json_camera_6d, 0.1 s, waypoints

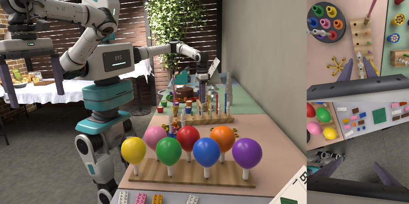R -340 -15 634, 8 95 29, -56 28 -78, 128. L 302 -14 1311, 7 96 29, 2 -29 96, 40. Base. Camera 550, -8 -95 -29
{"right": {"position": [-0.340, -0.015, 0.634], "rotation": [0.823, 0.098, -0.560, -0.563, 0.281, -0.778], "gripper": 0.128}, "left": {"position": [0.302, -0.014, 1.311], "rotation": [-0.997, 0.065, 0.041, 0.021, -0.287, 0.958], "gripper": 0.040}, "base": [0.000, 0.000, 0.000]}

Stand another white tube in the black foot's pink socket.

{"right": {"position": [-0.338, -0.015, 0.633], "rotation": [0.823, 0.098, -0.560, -0.563, 0.280, -0.778], "gripper": 0.128}, "left": {"position": [0.301, -0.008, 1.321], "rotation": [-0.997, 0.065, 0.045, 0.024, -0.293, 0.956], "gripper": 0.040}, "base": [0.000, 0.000, 0.000]}
